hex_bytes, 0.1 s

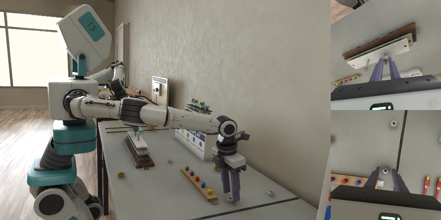R 255 441 726, 20 98 7, 33 0 -95, 45. L -149 352 1196, 40 91 3, -7 0 100, 21. Base. Camera 477, 1 20 98, 100 -4 0

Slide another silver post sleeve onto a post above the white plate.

7F1801849800800800A53820800853800800800FFF800800800
